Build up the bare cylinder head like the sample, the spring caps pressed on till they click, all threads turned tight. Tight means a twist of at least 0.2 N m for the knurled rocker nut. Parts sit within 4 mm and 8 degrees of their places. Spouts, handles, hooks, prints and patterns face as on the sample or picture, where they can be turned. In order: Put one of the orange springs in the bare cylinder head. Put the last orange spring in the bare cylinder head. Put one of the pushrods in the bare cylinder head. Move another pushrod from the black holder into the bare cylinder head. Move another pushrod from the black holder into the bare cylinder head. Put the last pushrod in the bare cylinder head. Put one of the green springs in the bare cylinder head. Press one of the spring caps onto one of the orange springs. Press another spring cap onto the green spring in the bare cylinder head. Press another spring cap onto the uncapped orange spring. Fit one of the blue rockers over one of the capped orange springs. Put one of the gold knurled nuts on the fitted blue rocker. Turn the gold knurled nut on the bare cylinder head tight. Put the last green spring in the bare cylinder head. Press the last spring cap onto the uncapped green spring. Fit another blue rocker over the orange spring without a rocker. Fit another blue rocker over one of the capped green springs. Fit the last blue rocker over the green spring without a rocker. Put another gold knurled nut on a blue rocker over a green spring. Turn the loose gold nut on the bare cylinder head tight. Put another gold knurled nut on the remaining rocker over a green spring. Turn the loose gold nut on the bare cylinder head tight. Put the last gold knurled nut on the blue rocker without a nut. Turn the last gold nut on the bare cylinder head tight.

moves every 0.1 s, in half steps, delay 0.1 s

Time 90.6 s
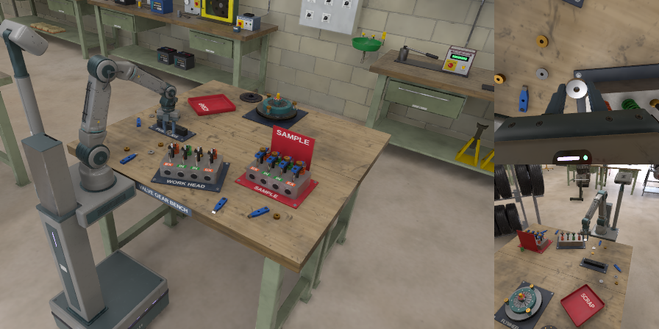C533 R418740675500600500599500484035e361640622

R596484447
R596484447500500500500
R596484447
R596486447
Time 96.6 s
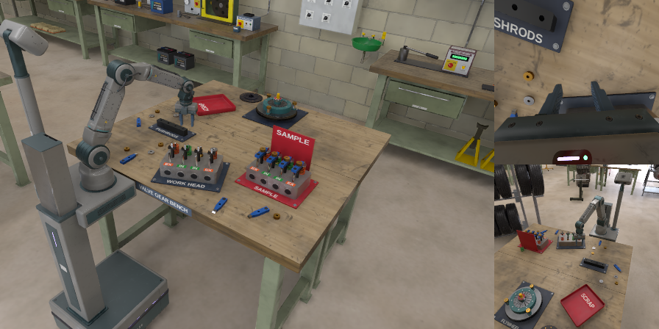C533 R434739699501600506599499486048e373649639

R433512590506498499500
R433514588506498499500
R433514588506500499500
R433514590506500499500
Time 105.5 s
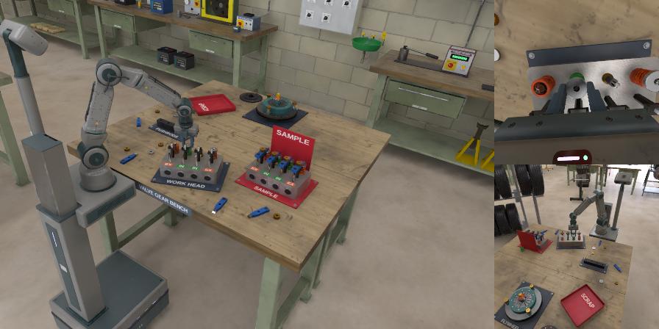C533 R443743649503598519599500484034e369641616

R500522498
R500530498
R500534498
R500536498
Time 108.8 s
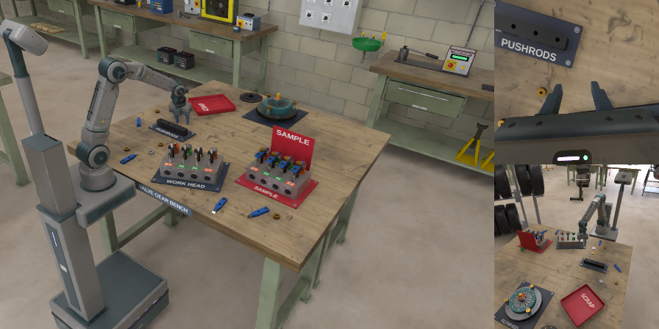C533 R428738705506596527598500479048e368645633

R473516605507502497500
R475516604507502497500
R473516605510504498500
R473518605510504498500
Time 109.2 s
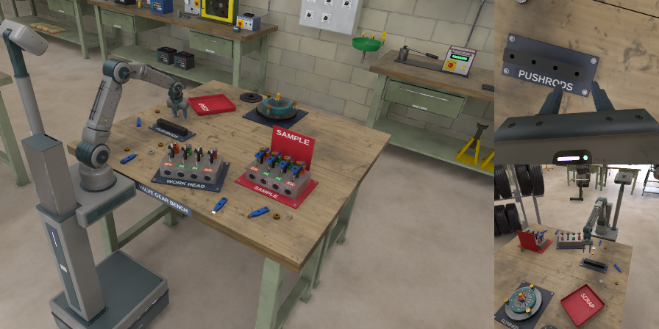C533 R422741728508594532597500477048e368650646

R473520605508502499500
R473522603508502499500
R473522603507504497500
R475524602507504497500
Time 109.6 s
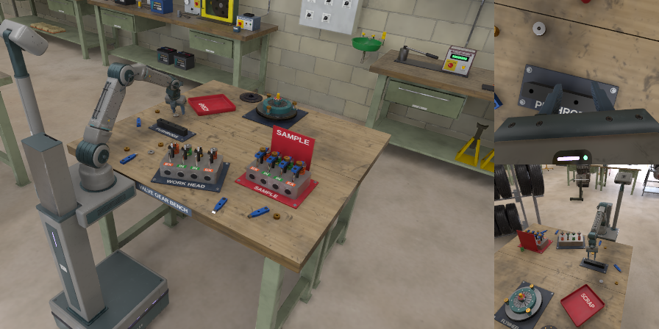C533 R415746754510592538596500474048e367662663

R475526602
R476530600504502499500
R476534598504504499500
R473538597504504499500
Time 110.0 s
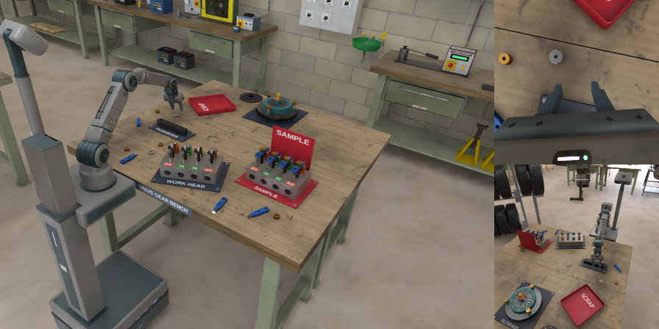C533 R410751774512591540596500472048e366673674

R477544586
R484546568502502500500
R492538542
R496528521
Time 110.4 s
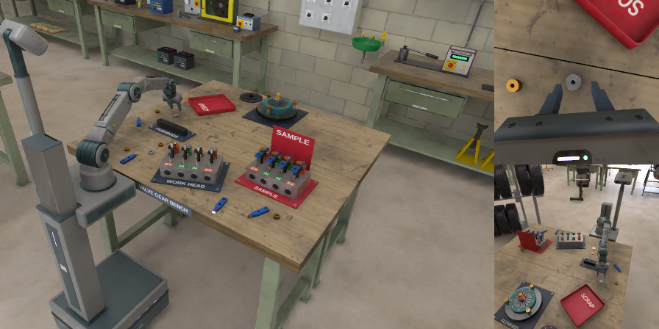C533 R405761792513590541595500470048e366694687

R497514507
hold
hold
hold
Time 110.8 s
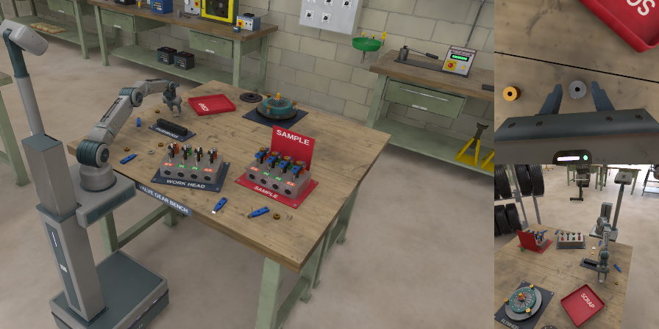C533 R404765795513590541595500470048e366699689

R502516500
R502534498
R500538498
R500530500
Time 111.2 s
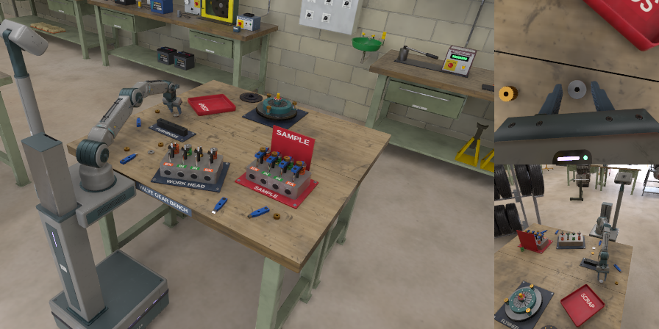C533 R404768795513590542595500470048e366700689

R500516500
hold
hold
hold
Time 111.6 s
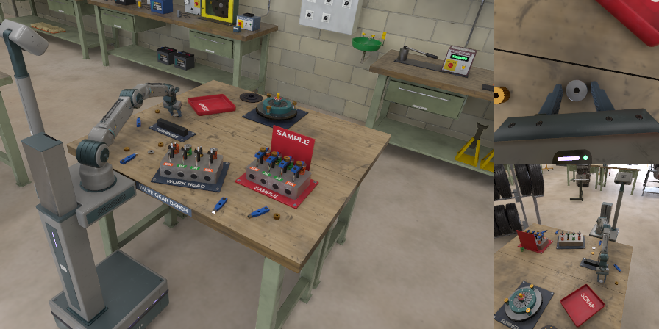C533 R404773795513590542595500470048e366702690

R500500500
R500500500500500498474
hold
R500500500500500500500
hold
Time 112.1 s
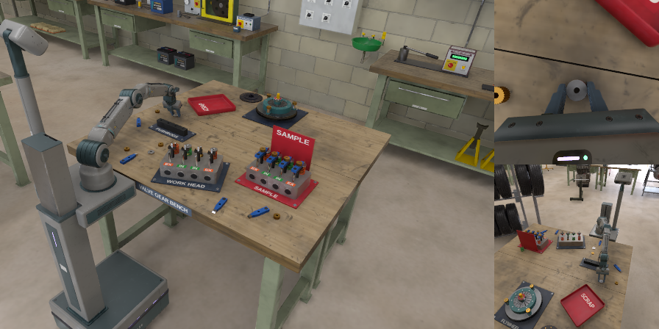C533 R404773795514590541595500470035e366702690

R500490500
R500474498
R503454485
R505444462
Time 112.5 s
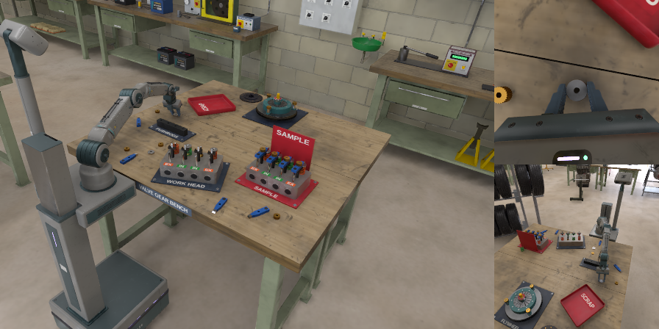C533 R404770795513590542595500470035e366701689

R511440437500498500500
R513442416
R514448404498496500500
R515456397
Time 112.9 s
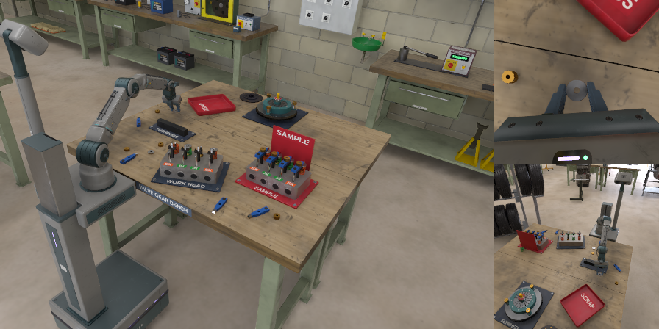C533 R406758782513590542596500471035e365681680

R515462395498496502500
R516466393
R516468393500496500500
R517470395e496440423
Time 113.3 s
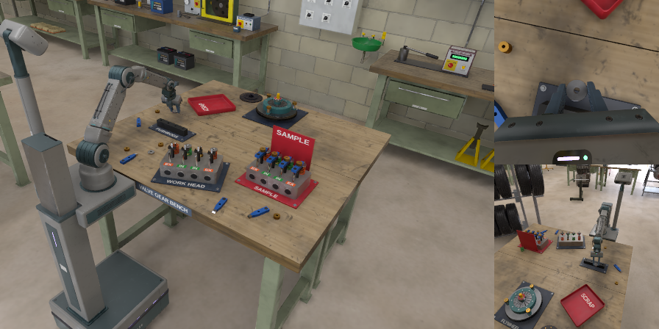C533 R410749759512590542596500473035e366662663

R515472395498498500500e494448426
R516474393498496502500e496454423
R518476391e495458421
R518476391498498500500
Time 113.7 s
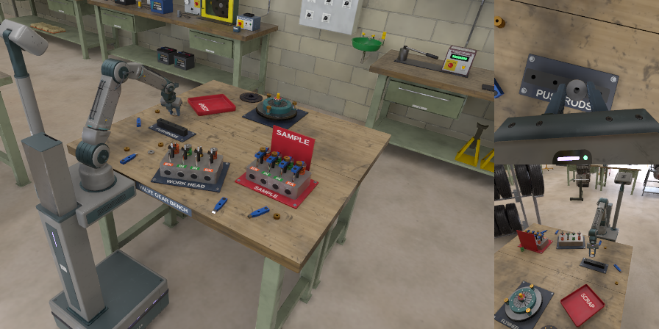C533 R413743736511590543597500476035e365649646

R516478393498496500500
R515480393
R516480393500496500500
R518482393500496500500
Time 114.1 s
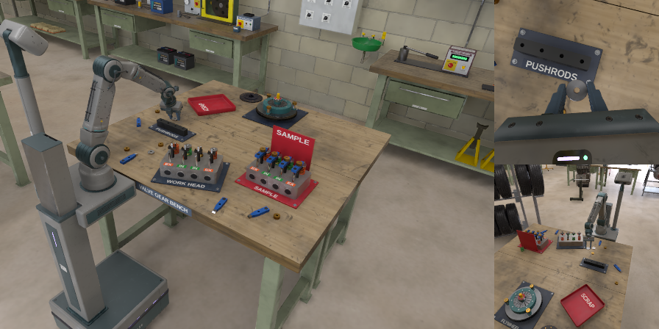C533 R417738712510590543598500478035e363642629

R518484393
R516486391498498500500
R516486391498496500500
R516488391
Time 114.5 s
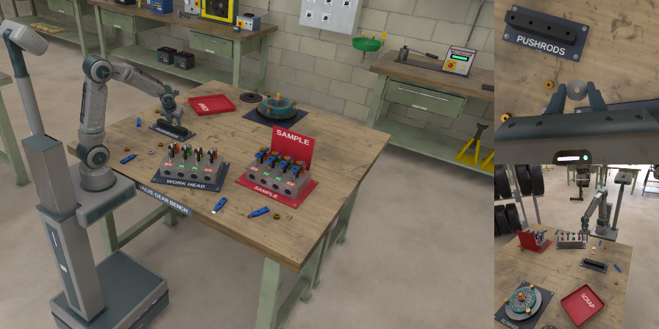C533 R421735689509590543598500480035e357638615

R518492393500496502500
R516496393
R515500406500498500500
R512506424498498500500
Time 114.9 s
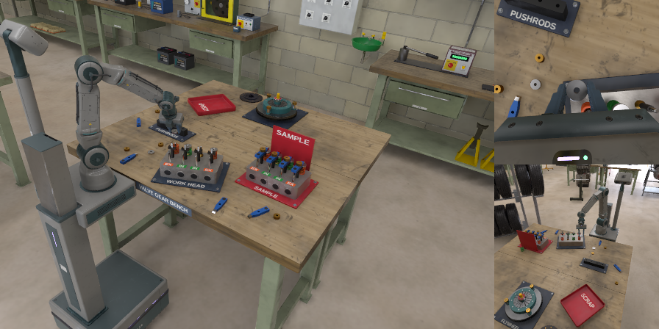C533 R425733665507590543599500483035e352636606

R509514451498498500500
R504520477
R500516492
R500508498
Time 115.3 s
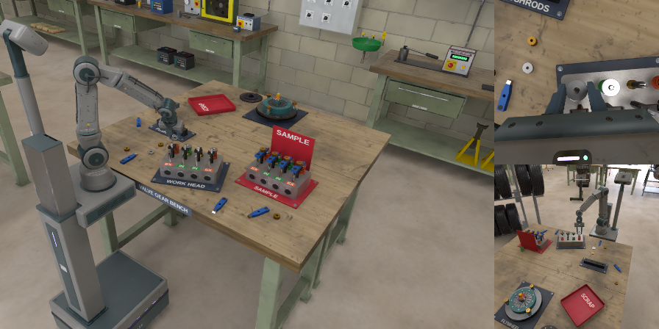C533 R427735653507590543599500484035e352636605

hold
hold
hold
R500506500
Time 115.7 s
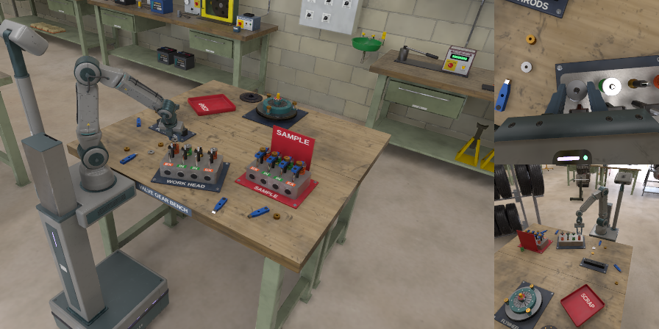C533 R427736653507590543599500484035e352636605

R502514500
R502516500
R502514500
R500508500
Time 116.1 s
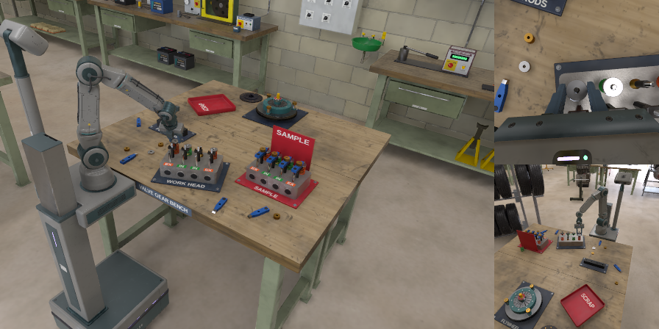C533 R427739653507590543599500484035e354637606

hold
R500502500
hold
R500502500
R500506500
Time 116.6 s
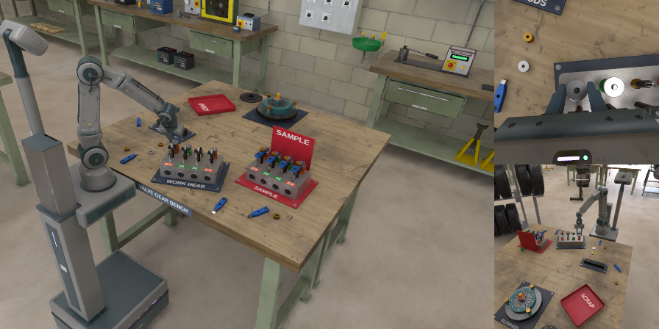C533 R427740653507590543599500484035e354637606

R500512500
R500512500
R500508500
R500504500
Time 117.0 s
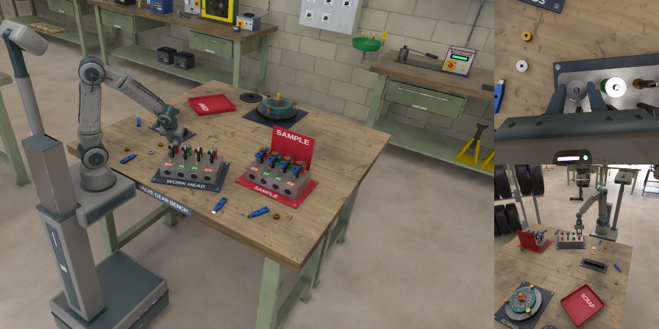C533 R427742653507590543599500484035e356637607

hold
hold
hold
R500500500500500500510
R500500500500500500507
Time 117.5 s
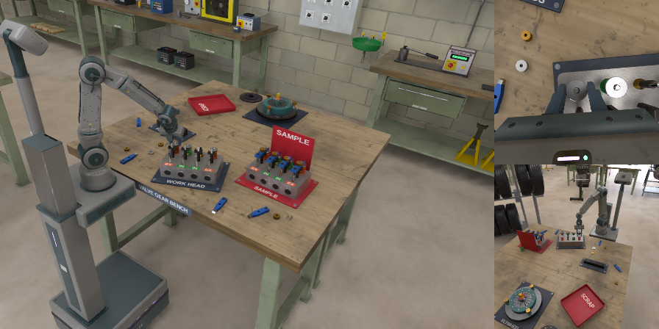C533 R427743653507590543599500484035e356637607

hold
hold
R500498500494500501500
R500496498482500503500
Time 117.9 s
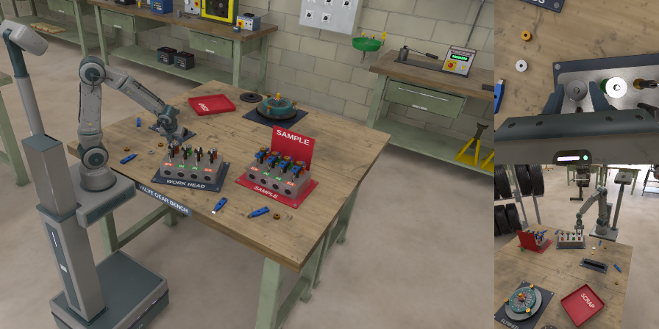C533 R427743653507590543599500484042e356637607

R500494498474500505500
R500492498470498504500
R500492498470498504500
R500492498471500506500
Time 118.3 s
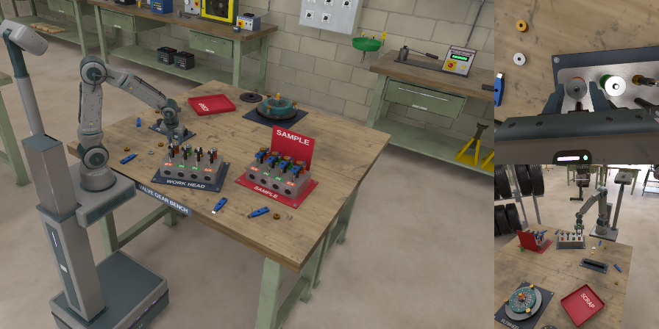C533 R427741652504596527599500485042e356637609

R502492498471500506500
R501492496470500504500
R499494496476500502500
R500496500
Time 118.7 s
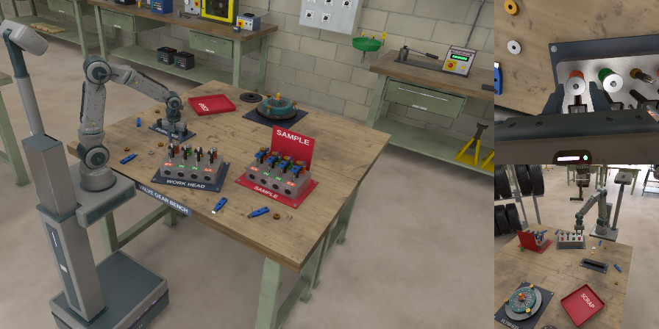C533 R427740652501600505599500485042e359638613

hold
hold
R500500500500500500473
hold
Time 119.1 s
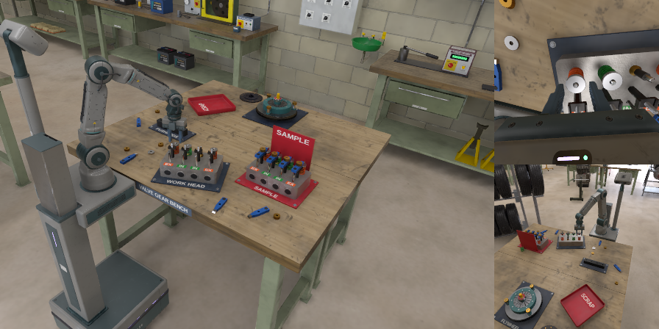C533 R427739652500600500599500485042e360638615

hold
hold
R500504500
R500512500
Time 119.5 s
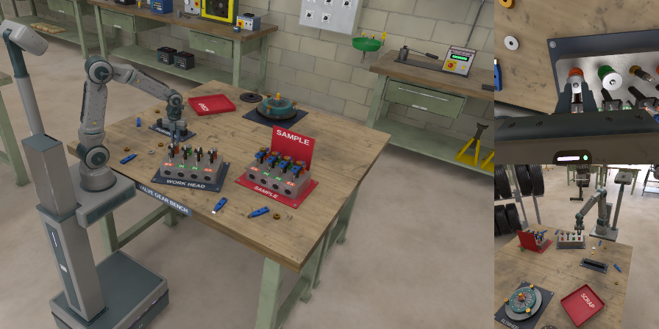C533 R427739652500600500599500484015e360638615

R500518500
R500520500
R498520498
R500526498
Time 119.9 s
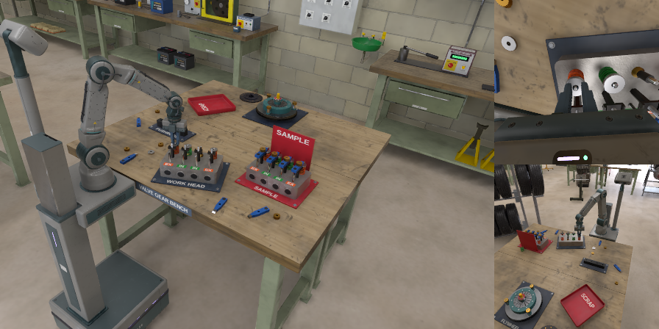C533 R427742652501600500599499485015e361638616

R500530498
R500534498
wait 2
R500530498
R500518498
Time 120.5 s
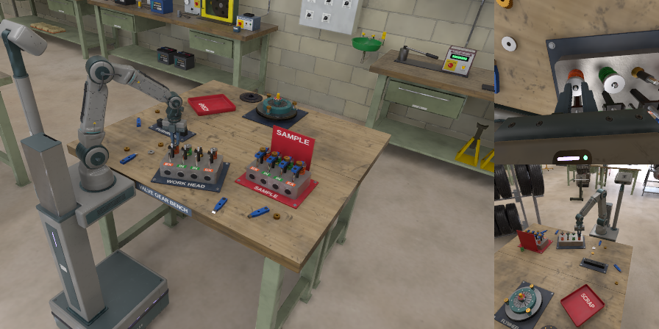C533 R427742652501600501599499485015e361638616

R500506498
R500494498
R500488498
R498488500
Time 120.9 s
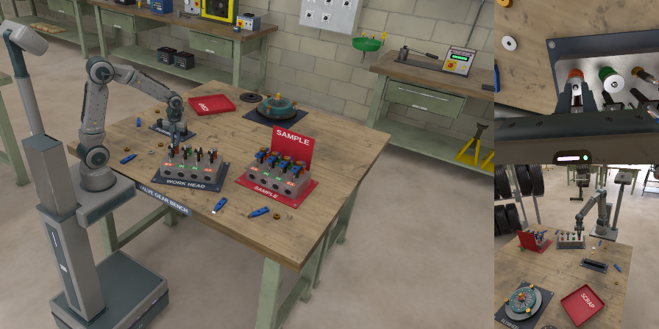C533 R427741651500600500599500484015e360639615

hold
hold
hold
R500490500500500500525
R497478505
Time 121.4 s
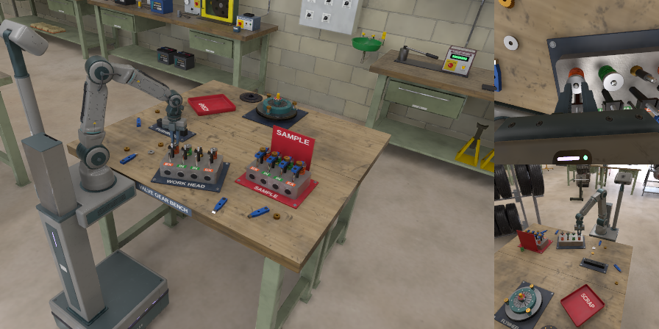C533 R427740652500600500599500484018e359638615

R484478523500498500500
R470484544500494500500
R455490565500492500500
R445496577500492500500
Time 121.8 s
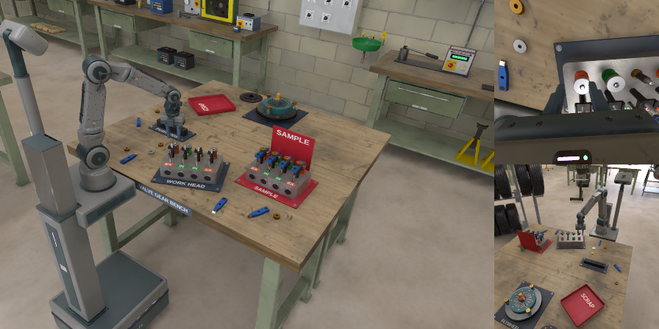C533 R422736658500600500599500487040e357638614

R441502584500490500500
R439506587500490500500
R441508586500490500500
R441510586500490502500
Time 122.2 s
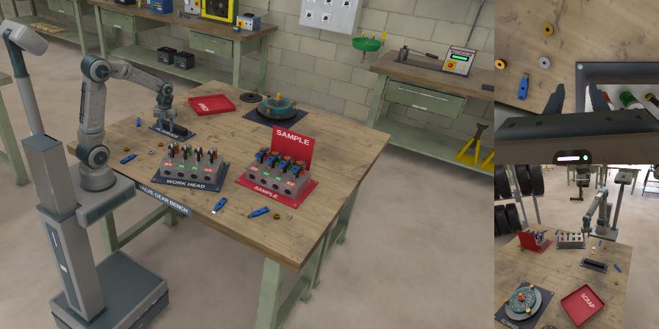C533 R411736675501600499600499494040e356638618

R441512586502490502500
R441514586502490500500
R439516585500490500500
R441516584500490500500
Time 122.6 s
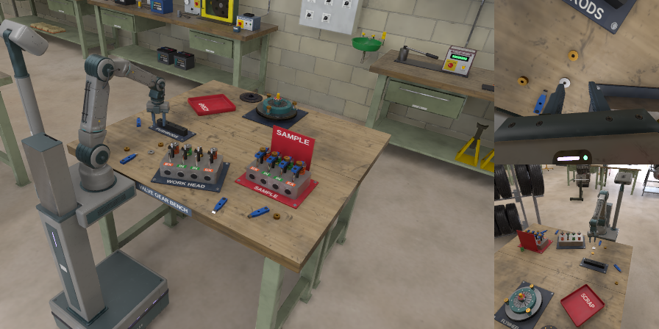C533 R396739696500600500600500502040e357641629

R441518586500490500500
R441518586502490500500
R441520584502490500500
R441522584500490500500
